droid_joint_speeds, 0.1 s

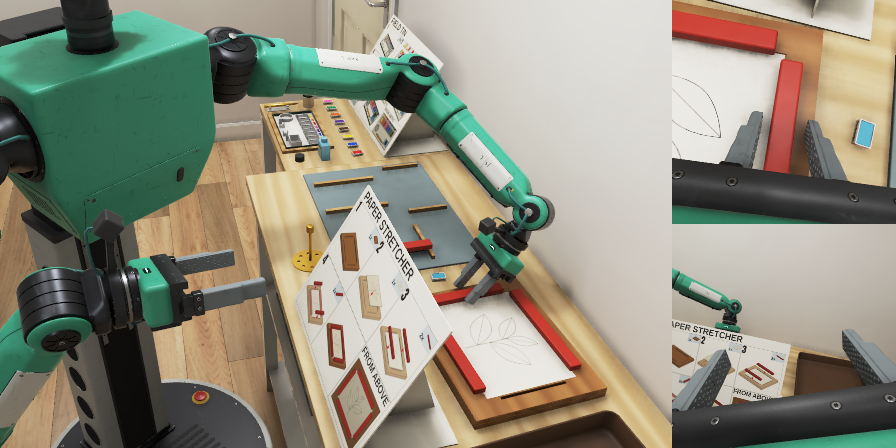R joints 28 28 -3 127 -94 65 -38, 533 -134 438, 41 91 -7, 88 -37 31, 110. L joints 66 61 -93 68 -59 82 -124, 530 461 43, -31 -51 -80, -85 52 0, 42. Torso joints 703. Base. Camera 1054 -566 968, -54 63 -56, 75 66 2

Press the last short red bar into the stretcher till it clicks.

[0.00, 0.00, 0.00, 0.01, 0.00, 0.00, 0.00, 0.00, 0.23, 0.22, 0.06, 0.37, -0.13, 0.13, 0.30, 0.62, 0.000, 0.000, 0.000, 0.00]
